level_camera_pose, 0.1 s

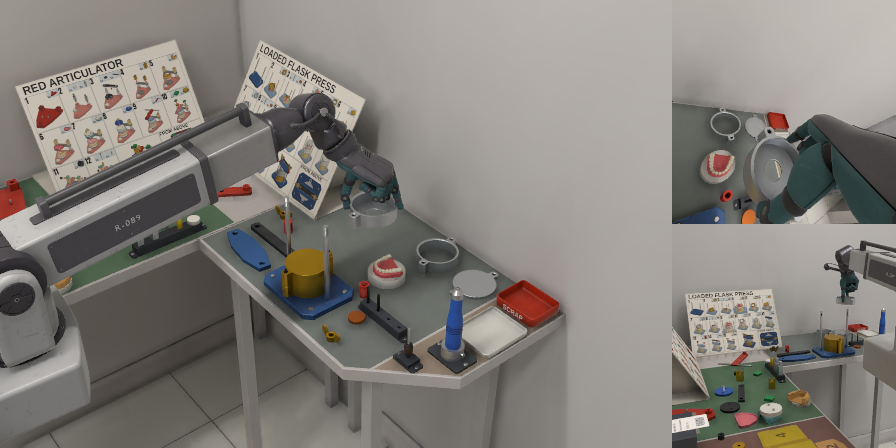R 61 956 1427, 0 100 0, 100 0 -9, 52, tips 15 -2 122, 16 98 120, 7 33 71, -8 28 64, -16 31 56. Base. Camera 2029, -1 57 82, 100 1 0
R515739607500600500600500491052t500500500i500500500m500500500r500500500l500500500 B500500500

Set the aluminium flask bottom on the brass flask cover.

R501736610500600500599500486037t501531499i501473503r500500499l501500502
